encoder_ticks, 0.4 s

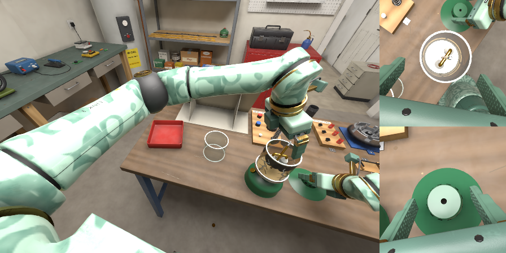R joints 65 59 -89 97 -148 46 35, 540 -320 913, 57 11 -81, 20 -98 1, 80. L joints 89 2 -78 81 -132 97 -11, 477 -118 1131, 17 -33 -93, -87 -49 1, 110. Torso joints 411. Base. Head 21 45. Camera 119 30 1451, 66 26 -70, 37 -93 0
2784,2725,1030,3154,360,2570,2446,80,3065,2065,1164,2975,546,3147,1919,110,411,0,0,2048,2292,2554

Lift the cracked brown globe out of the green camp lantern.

2869,2797,1038,3242,413,2643,2400,105,3065,2065,1164,2974,546,3148,1919,110,410,0,0,2048,2292,2554
